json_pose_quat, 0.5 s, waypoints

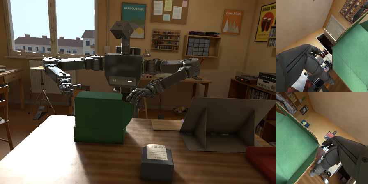R 614 -158 215, 60 36 -71, 61 36 70, 81, tips 13 -10 103, 18 89 104, 4 90 105, -11 90 102, -24 88 86. L 616 144 217, 62 -35 -70, -61 34 -71, 81, tips 13 10 103, 18 -89 104, 3 -90 105, -11 -90 102, -24 -88 86. Base. Camera 1441 236 494, -96 -8 -25, -10 99 6
{"right": {"position": [0.614, -0.158, 0.215], "rotation": [0.187, 0.456, 0.804, 0.331], "gripper": 0.081, "thumb": [0.013, -0.010, 0.103], "index": [0.018, 0.089, 0.104], "middle": [0.004, 0.090, 0.105], "ring": [-0.011, 0.090, 0.102], "little": [-0.024, 0.088, 0.086]}, "left": {"position": [0.616, 0.144, 0.217], "rotation": [0.193, -0.466, 0.796, -0.335], "gripper": 0.081, "thumb": [0.013, 0.010, 0.103], "index": [0.018, -0.089, 0.104], "middle": [0.003, -0.090, 0.105], "ring": [-0.011, -0.090, 0.102], "little": [-0.024, -0.088, 0.086]}, "base": [0.000, 0.000, 0.000]}

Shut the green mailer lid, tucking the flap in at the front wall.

{"right": {"position": [0.617, -0.141, 0.212], "rotation": [0.177, 0.432, 0.816, 0.340], "gripper": 0.080, "ring": [-0.010, 0.090, 0.102], "little": [-0.023, 0.088, 0.086]}, "left": {"position": [0.603, 0.105, 0.212], "rotation": [0.203, -0.490, 0.783, -0.323], "thumb": [0.013, 0.011, 0.104], "little": [-0.023, -0.088, 0.086]}}
